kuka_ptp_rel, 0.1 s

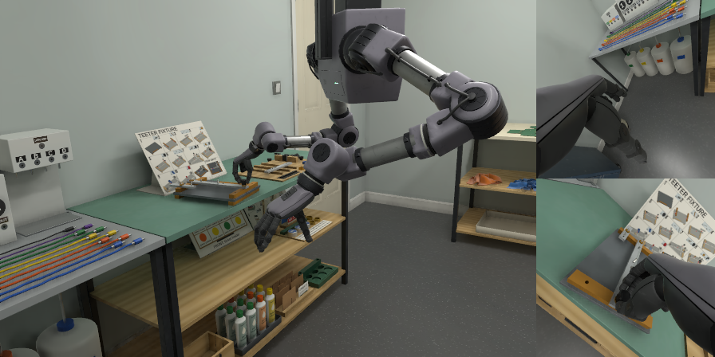R joints -25 18 120 -10 -68 50, 334 -393 76, 0 1 -100, 81 -59 -1, 18, tips 15 30 124, 22 64 125, 5 63 125, -12 42 57, -27 38 53. L joints -47 61 130 7 -43 56, 320 390 133, 0 0 -100, -100 0 0, 96, tips 15 12 123, 26 -105 124, 5 -106 125, -16 -106 122, -40 -102 103. Torso joints 638. Base. Camera 496 1330 541, -15 -96 -26, -99 16 -4

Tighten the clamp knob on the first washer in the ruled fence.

R: PTP_REL {A1 3.57, A2 -3.41, A3 -2.73, A4 -5.68, A5 -6.32, A6 7.82}
R: GRIP(3.5)
